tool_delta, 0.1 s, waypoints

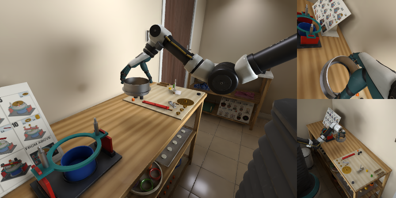R -53 207 651, 0 100 0, -99 0 -10, 96, tips 15 -21 119, 21 114 120, 4 112 123, -12 107 122, -28 103 103. Base. Camera 425, 1 41 91, 100 -2 0

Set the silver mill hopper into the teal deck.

R502502500500500501500t497519504i498480506m501489502r501494502l500501500 B498550535
